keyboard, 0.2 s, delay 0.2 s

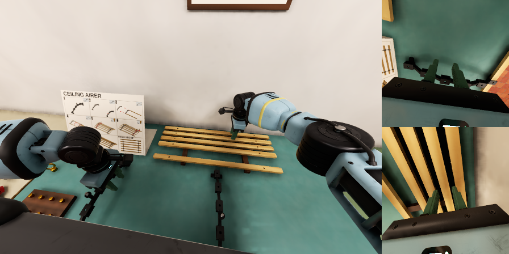R 225 501 461, -1 100 0, 14 0 99, 32. L -264 456 192, 1 100 -1, -12 -1 -99, 34. Base. Head 8 44. Camera 563, 0 69 72, 100 0 0

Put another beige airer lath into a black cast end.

R> f12
